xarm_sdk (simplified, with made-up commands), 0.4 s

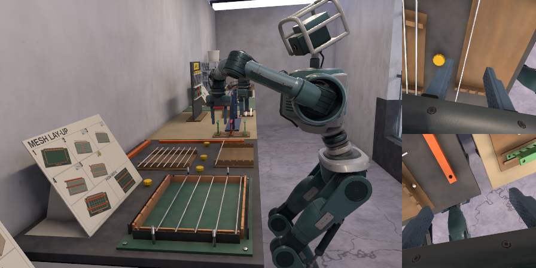R 329 -339 160, -1 -1 -100, -19 -98 1, 110. L 435 -44 161, 0 0 -100, -100 0 0, 44. Base. Camera 272 1407 436, 17 -96 -22, -99 -16 -5
right.set_servo_cartesian([329.2, -339.0, 160.5, 179.6, 0.3, -11.1])
right.set_gripper_position(850)
left.set_servo_cartesian([434.5, -43.6, 161.0, -179.7, -0.2, -89.8])
left.set_gripper_position(340)
base.move(0.0, 0.0, 0.0)

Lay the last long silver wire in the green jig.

right.set_servo_cartesian([329.2, -339.1, 160.4, 179.6, 0.3, -11.1])
left.set_servo_cartesian([435.4, -42.4, 99.9, -179.8, -0.1, -89.7])
left.set_gripper_position(139)
